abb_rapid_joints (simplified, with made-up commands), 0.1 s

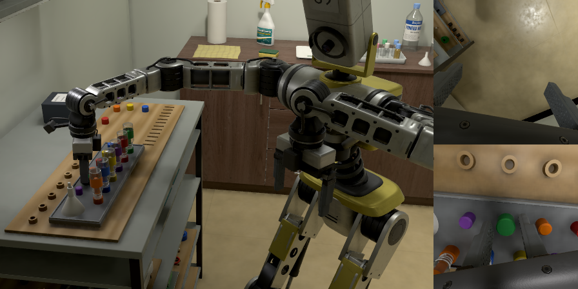R joints 90 46 -90 58 -93 87 40, 567 -394 924, 5 -4 -100, -47 -88 1, 34. L joints 110 50 -86 116 110 -101 69, 362 179 1061, 0 0 -100, 0 100 0, 110. Torso joints 381. Base. Camera 1043 745 1607, -57 -69 -45, -78 63 1
T_ROB_R: MoveAbsJ [89.8,46.4,-90.1,57.9,-92.8,87.1,39.9], v10, fine, tool0;
T_ROB_R: g_MoveTo 34.4;
T_ROB_L: MoveAbsJ [109.9,49.5,-85.8,116.4,110.4,-101.2,69.4], v10, fine, tool0;
T_ROB_L: g_MoveTo 110.0;
Set_torso [380.8];
Set_base [0.0,0.0,0.0];

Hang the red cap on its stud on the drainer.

T_ROB_R: MoveAbsJ [91.8,46.3,-89.7,57.8,-92.6,89.3,39.7], v150, fine, tool0;
